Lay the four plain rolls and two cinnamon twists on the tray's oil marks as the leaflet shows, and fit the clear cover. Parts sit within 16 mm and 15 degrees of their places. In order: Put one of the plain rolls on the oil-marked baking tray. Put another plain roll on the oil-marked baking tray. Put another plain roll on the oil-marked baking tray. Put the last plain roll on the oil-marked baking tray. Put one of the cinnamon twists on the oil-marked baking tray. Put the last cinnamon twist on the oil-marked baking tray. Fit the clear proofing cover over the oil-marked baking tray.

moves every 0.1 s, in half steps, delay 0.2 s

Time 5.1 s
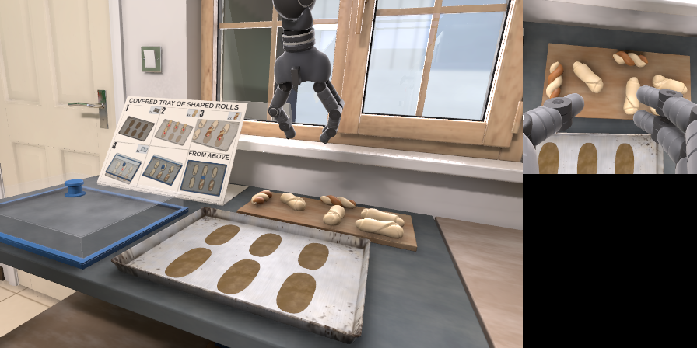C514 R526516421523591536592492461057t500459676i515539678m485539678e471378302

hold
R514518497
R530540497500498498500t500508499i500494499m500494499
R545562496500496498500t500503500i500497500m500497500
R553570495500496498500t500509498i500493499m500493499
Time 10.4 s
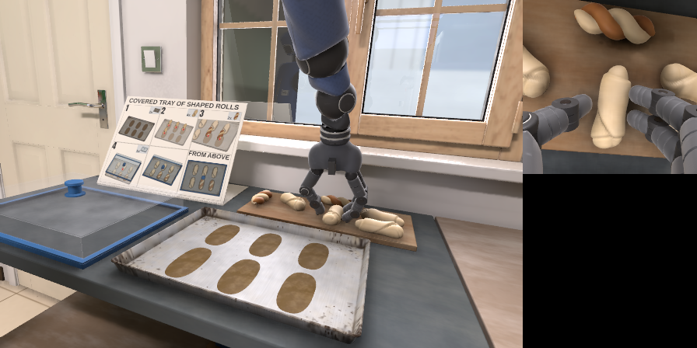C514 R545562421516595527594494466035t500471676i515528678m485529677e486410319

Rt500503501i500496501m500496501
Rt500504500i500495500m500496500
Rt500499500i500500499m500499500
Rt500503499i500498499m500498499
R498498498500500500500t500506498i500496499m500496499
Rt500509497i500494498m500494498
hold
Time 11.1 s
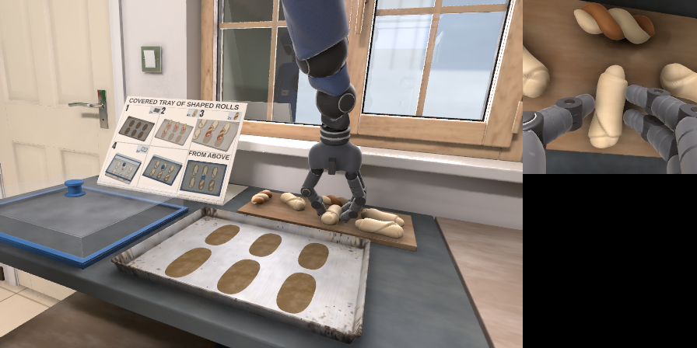C514 R545561420516595527594494466032t500472677i515526678m485527678e486410319

Rt500507498i500494498m500494498
Rm500494499
Ri500494499
hold
R500496498
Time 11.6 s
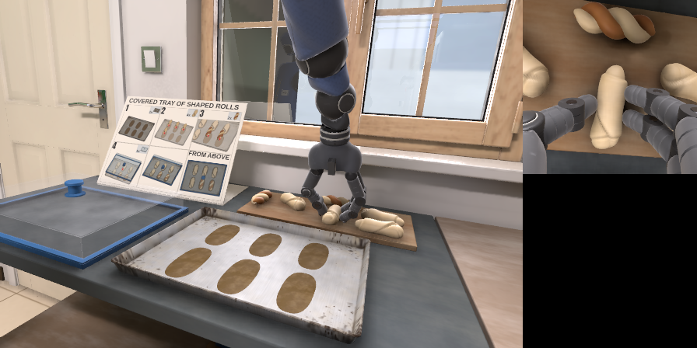C514 R545562420516595527594494466028t500475676i515525678m485525677e486410319

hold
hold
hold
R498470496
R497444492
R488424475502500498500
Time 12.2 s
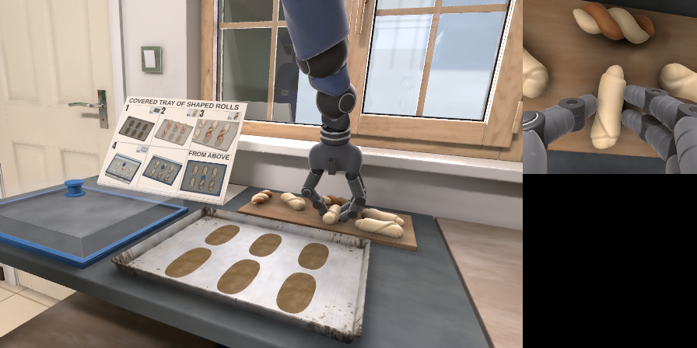C514 R545560420516595527594494466026t500475676i515524678m485524677e486409319

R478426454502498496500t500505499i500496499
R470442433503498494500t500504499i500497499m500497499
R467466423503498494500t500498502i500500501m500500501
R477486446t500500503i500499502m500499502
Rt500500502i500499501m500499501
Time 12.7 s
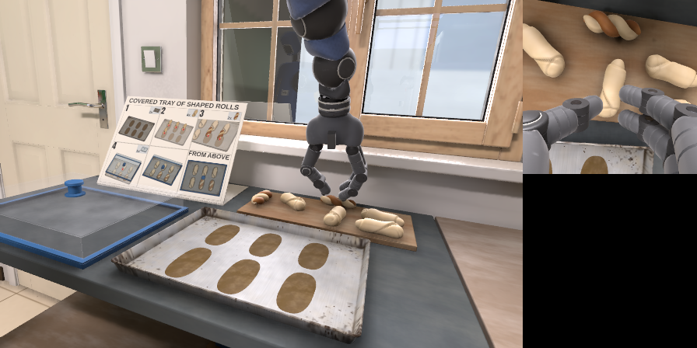C514 R541545409519594529594491467015t500482674i515519676m485520676e479391307

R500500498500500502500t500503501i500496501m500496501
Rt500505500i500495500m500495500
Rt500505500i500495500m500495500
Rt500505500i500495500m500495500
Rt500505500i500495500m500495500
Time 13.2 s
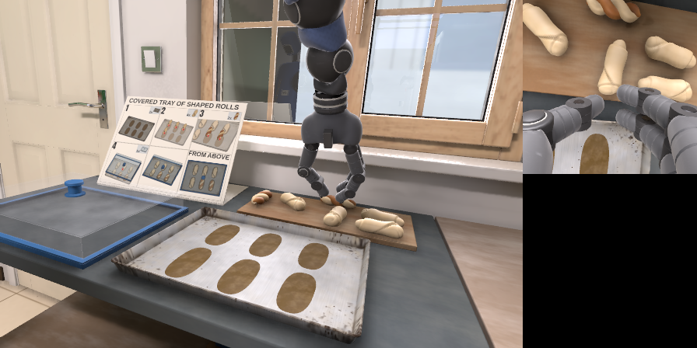C514 R539545405519593530594491467010t500484677i515515678m485517678e479390305

Rt500505500i500495500m500495500
R500498500502508502500t500494500i500505500m500504500
R504498504509538511500t500484500i500515500m500514500
R507496511516568520500t500476500i500524500m500523500
R507496511518580526500t500480500i500520500m500520500
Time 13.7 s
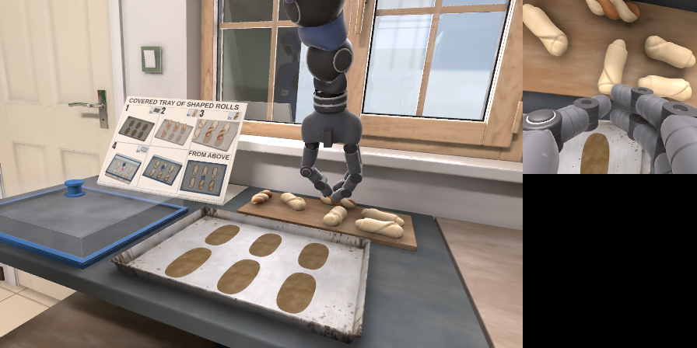C514 R539545405519593530592493462004t500486677i515512678m485513678e481391304

R505498511518580526500
R505498512518582524500m500505500
R505498511520582524500
R505498511520582526500
R507500509520582526500
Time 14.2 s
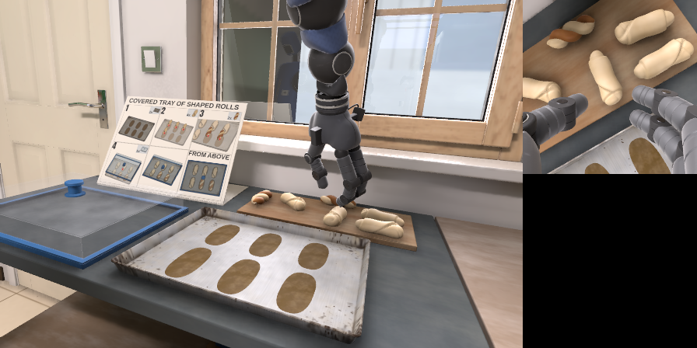C514 R541545409521593531533523409049t500463677i515535678m485535678e489402296

R507500511520582526500
R505502511520580526500
R505500511520580526500
R505502509522582526500
R505502509522582526500e525560492
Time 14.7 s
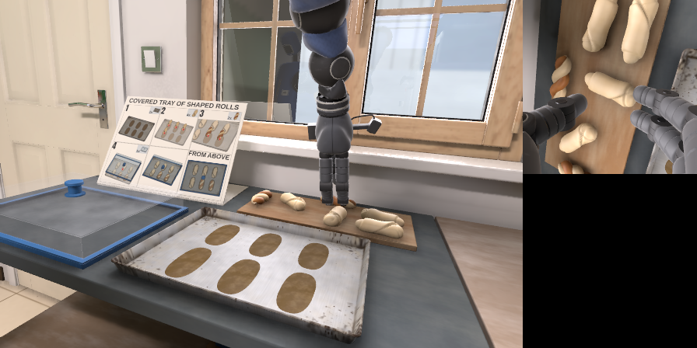C514 R543546412522592532463538415050t500463677i515535678m485535678e496414291

R503504508522580526500
R505502509522580526500
R505504509522580528500
R505502511524580528500
R505504509524580528500
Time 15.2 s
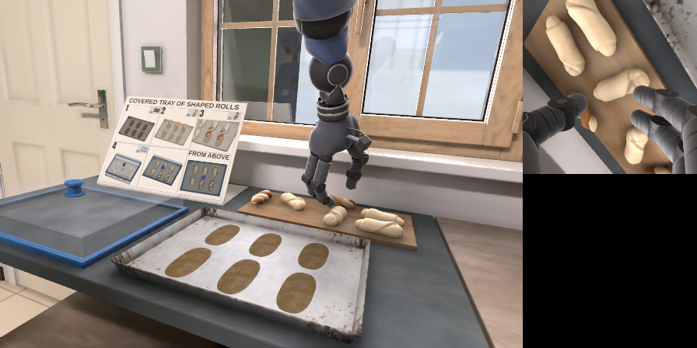C514 R545548415524591533409534475050t500463677i515535678m485535678e501426288

R505506509524580528500
R505504509520572526500
R503502506513544515500
hold
hold
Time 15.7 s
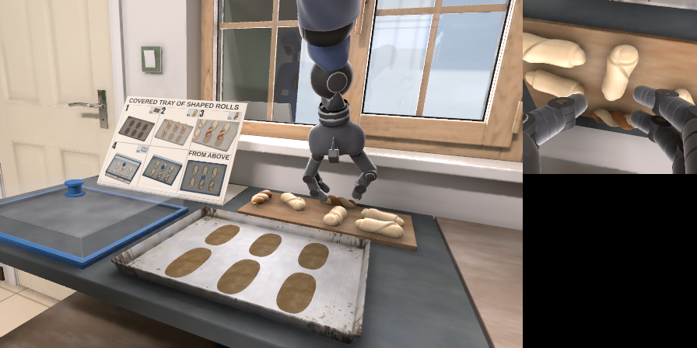C514 R547550418525591534411508544050t500463677i515535678m485535678e503435288

hold
hold
R496512496493500509500
R494526495488500521500
R496532500486500525500
